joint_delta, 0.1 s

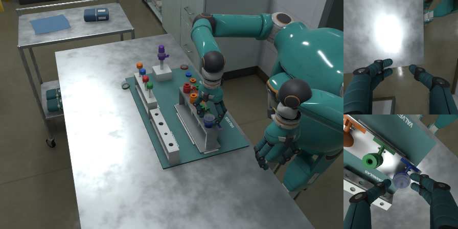R joints 105 36 -71 92 -83 92 129, 449 8 154, -1 1 -100, -64 76 1, 41, tips 0 -29 145, 12 28 146, -12 29 147. L joints 95 92 -58 111 -70 102 -145, 401 337 251, 1 0 -100, -98 17 -1, 34, tips 0 26 145, 12 -25 147, -12 -25 146. Torso joints 464. Base. Camera 857 822 945, -23 -72 -65, -95 31 0

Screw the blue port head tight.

R494495511498491510212502t500499500i500501500m500501500 L500500500500500500500499i500500500m500500500 B500500500
